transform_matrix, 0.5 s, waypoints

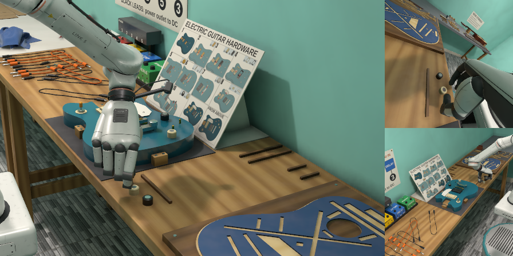R 415 -66 826, -2 -5 -100, -42 -91 6, 17, tips 24 39 155, 24 94 156, 9 62 106, -14 57 94, -30 55 85. Base. Camera 3 -1236 1520, 40 82 -41, 90 -43 2
matrix: 0.909 -0.415 -0.023 0.415 -0.416 -0.908 -0.055 -0.066 0.002 0.059 -0.998 0.826; gripper: 0.017; thumb: 0.024 0.039 0.155; index: 0.024 0.094 0.156; middle: 0.009 0.062 0.106; ring: -0.014 0.057 0.094; little: -0.030 0.055 0.085
base: 0.000 0.000 0.000

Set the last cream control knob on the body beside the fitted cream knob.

matrix: 0.909 -0.415 -0.023 0.421 -0.416 -0.908 -0.054 -0.071 0.002 0.059 -0.998 0.794; gripper: 0.018; thumb: 0.024 0.040 0.155; little: -0.030 0.056 0.085
